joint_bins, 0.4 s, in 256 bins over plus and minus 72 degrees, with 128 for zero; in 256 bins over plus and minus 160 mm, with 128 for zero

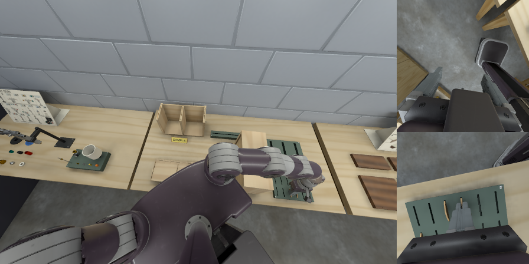R joints 124 97 7 34 -21 46 -69, -273 -574 819, -19 17 -97, 65 76 0, 2. L joints 81 7 39 115 0 19 -81, 102 461 1080, 0 0 -100, 1 -100 0, 94. Torso joints 882. Base. Head -34 60. Camera -8 -39 1741, 41 -28 -87, -57 -82 0

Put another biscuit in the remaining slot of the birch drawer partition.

124 95 145 156 124 118 137 0 128 128 128 128 128 128 128 255 128 128 128 128 128 128
